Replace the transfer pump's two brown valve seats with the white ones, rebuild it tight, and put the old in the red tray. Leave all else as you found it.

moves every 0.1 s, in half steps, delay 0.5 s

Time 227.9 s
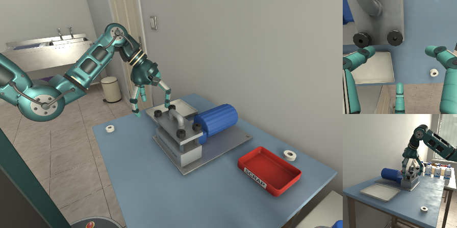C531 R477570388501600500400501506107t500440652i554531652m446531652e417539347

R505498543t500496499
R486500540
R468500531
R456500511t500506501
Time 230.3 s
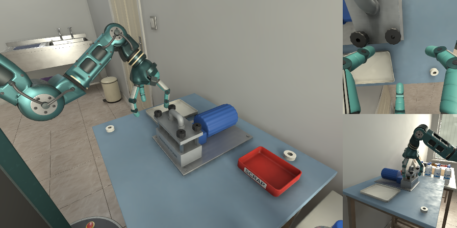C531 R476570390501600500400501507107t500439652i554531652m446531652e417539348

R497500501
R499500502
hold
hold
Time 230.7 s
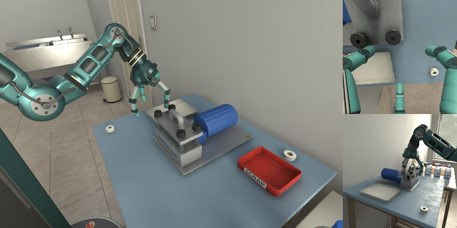C531 R477570390500600500400500508108t500438652i554531652m446531652e417539348

hold
R501500480
R505500464
R514500464
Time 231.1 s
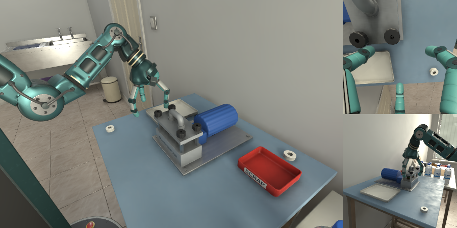C531 R476570390500600500400500508108t500438652i554531652m446531652e417539348

R524500474
R533500488t500496500
R538500504t500494500
R534500522t500492500
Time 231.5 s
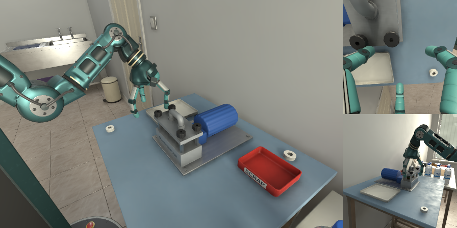C531 R477570388500600500400500507108t500438652i554531652m446531652e417539347

R524500537t500491499
R505500547t500493499
R485500542
R469500525t500502500
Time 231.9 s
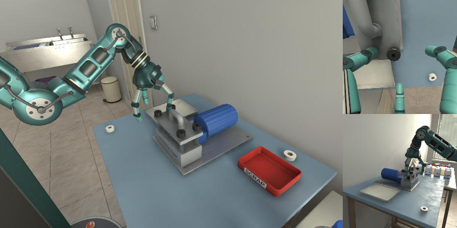C531 R481570383500600500400500508105t500443653i554531652m446531652e418539345

R463498506t500505501
R467498485t500506501
R473500473t500508501
R480502474t500504501
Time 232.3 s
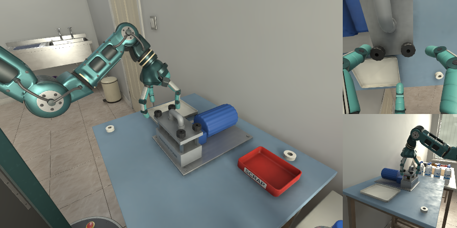C531 R485570389500600500400500508113t500431652i554531652m446531652e422537348

R487500486
R488498494t500499500
R491494495
R495484497
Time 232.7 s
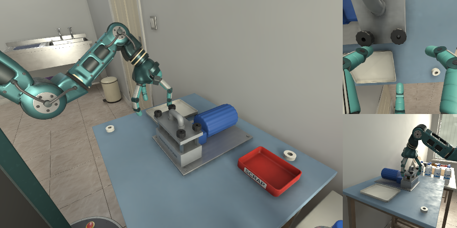C531 R478569391501600500400501506109t500437652i554531652m446531652e418538348

R496476498
R498482499
hold
hold
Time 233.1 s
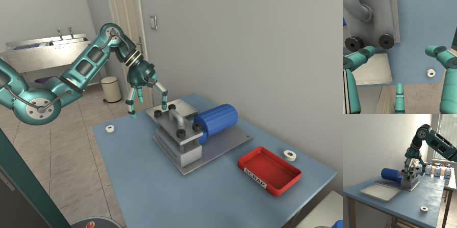C531 R475569387500600500400500508108t500438653i554531652m446531652e416540346

hold
R499486502
R496474500
R478478495
